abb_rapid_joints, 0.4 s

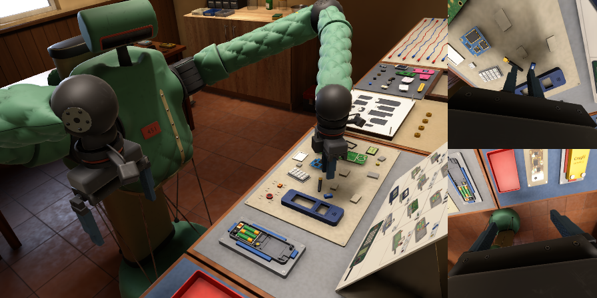R joints -1 117 21 123 -57 91 -142, 529 -438 260, 0 0 -100, 0 -100 0, 110. L joints 114 35 -109 110 -74 79 -68, 705 74 67, 0 0 -100, 67 -75 0, 21. Torso joints 493. Camera 954 -671 659, -53 65 -54, 81 57 -11
T_ROB_R: MoveAbsJ [-0.8,116.7,21.4,122.5,-57.1,91.0,-141.9], vmax, fine, tool0;
T_ROB_R: g_MoveTo 110.0;
T_ROB_L: MoveAbsJ [113.8,35.5,-108.9,110.5,-73.8,79.0,-67.9], vmax, fine, tool0;
T_ROB_L: g_MoveTo 21.4;
Set_torso [492.9];

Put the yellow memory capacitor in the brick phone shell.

T_ROB_R: MoveAbsJ [-0.8,116.6,21.3,122.5,-57.1,91.0,-141.9], vmax, fine, tool0;
T_ROB_L: MoveAbsJ [114.2,42.3,-112.1,106.0,-74.7,80.3,-62.8], vmax, fine, tool0;
